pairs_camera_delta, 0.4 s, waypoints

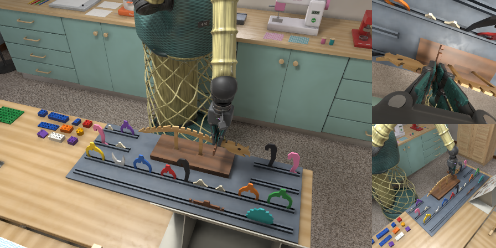R 119 53 1144, -1 75 66, -95 -22 23, 6. Base. Camera 935, -1 -75 -66

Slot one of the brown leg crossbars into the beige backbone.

position x=+0 y=+1 z=+1 grip=+10
